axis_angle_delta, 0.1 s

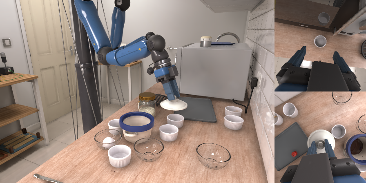R 643 -360 133, 39 -10 -91, -24 -97 0, 30. L 405 235 150, 50 0 -86, -1 -100 0, 94. Base. Camera 833 -1075 391, -43 85 -31, 90 44 -2

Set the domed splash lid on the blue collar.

right position: -3.1 -5.1 1.1; rotation: -0.03 0.02 -1.00 5.3; gripper: 0.0
left position: 0.0 0.0 0.0; gripper: 9.4
base: 0.0 0.0 0.0
